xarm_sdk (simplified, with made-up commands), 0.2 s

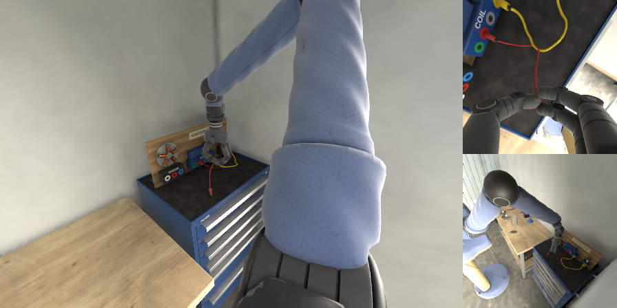R 506 -777 145, 0 -1 -100, -98 -19 0, 0, tips 0 -11 158, 15 6 160, -15 5 160. Base. Head -64 27. Camera 94 -91 603, 39 -80 -46, -90 -44 0
arm.set_servo_cartesian([506.3, -776.9, 144.6, -179.9, -0.7, -79.1])
arm.set_gripper_position(0)
arm.move_thumb(0.0, -11.0, 158.4)
arm.move_index(15.2, 5.7, 160.1)
arm.move_middle(-15.2, 5.0, 159.9)
base.move(0.0, 0.0, 0.0)
head.move(-63.7, 26.9)

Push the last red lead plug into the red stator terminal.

arm.set_servo_cartesian([518.9, -746.2, 162.6, -179.9, -0.6, -87.1])
arm.move_thumb(0.0, -6.7, 156.0)
arm.move_index(15.2, 2.1, 158.7)
arm.move_middle(-15.2, 1.8, 158.4)
base.move(-0.1, 0.0, 0.0)
